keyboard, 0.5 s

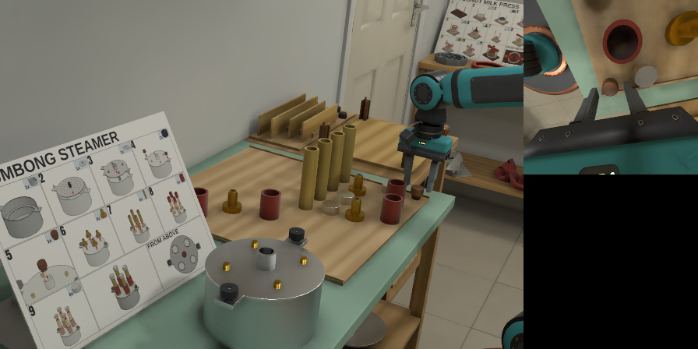R 412 647 1546, 0 100 0, -86 0 51, 45. Camera 1514, 3 39 92, 100 -7 0

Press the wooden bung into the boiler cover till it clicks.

> f7 x45
